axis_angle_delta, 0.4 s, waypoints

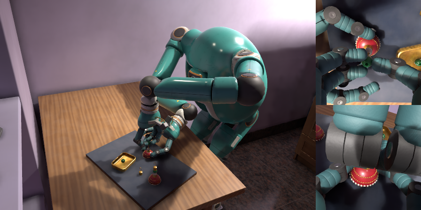R 535 247 38, 91 24 -33, 32 -92 22, 47, tips 0 -27 146, 12 57 146, -12 19 147. L 538 249 64, 1 0 -100, 97 23 1, 4, tips 0 12 129, 12 -9 131, -12 -8 130. Base. Camera 902 924 663, -44 -75 -49, -87 49 4

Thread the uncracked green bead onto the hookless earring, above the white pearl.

right position: 0.0 0.0 0.0; rotation: -0.19 -0.69 0.70 0.1; gripper: 4.5; thumb: 0.0 0.1 -0.1; index: 0.0 0.0 0.0; middle: 0.0 -0.3 -0.1
left position: 0.0 0.0 -0.5; rotation: 0.56 0.82 -0.10 0.5; gripper: 0.2; thumb: 0.0 -0.2 0.0; index: 0.0 0.2 -0.1; middle: 0.0 0.0 0.0
base: -0.1 0.0 0.0
